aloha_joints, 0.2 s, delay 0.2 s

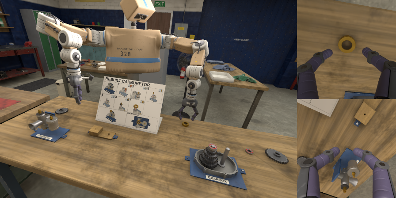R joints 110 42 -119 100 -72 12 142, 400 -329 192, 0 0 -100, 100 8 0, 26, tips 0 -22 146, 0 21 147. L joints 90 28 -124 74 -56 8 34, 444 311 56, 0 0 -100, 25 97 0, 59, tips 0 40 146, 0 -36 147. Torso joints 613. Base. Camera 1118 -97 544, -88 19 -44, 18 98 5
[1.564, 0.494, -2.171, 1.290, -0.978, 0.146, 0.592, 0.47, 0.000, 0.040, 0.146, 0.000, -0.036, 0.147, 1.920, 0.727, -2.080, 1.745, -1.256, 0.202, 2.471, 0.21, 0.000, -0.022, 0.146, 0.000, 0.021, 0.147, 0.613, 0.000, 0.000, 0.000]

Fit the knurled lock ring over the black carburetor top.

[1.567, 0.496, -2.172, 1.295, -0.977, 0.144, 0.594, 0.32, 0.000, 0.033, 0.146, 0.000, -0.028, 0.145, 1.920, 0.727, -2.079, 1.745, -1.257, 0.203, 2.470, 0.21, 0.000, -0.021, 0.146, 0.000, 0.021, 0.147, 0.613, 0.000, 0.000, 0.000]
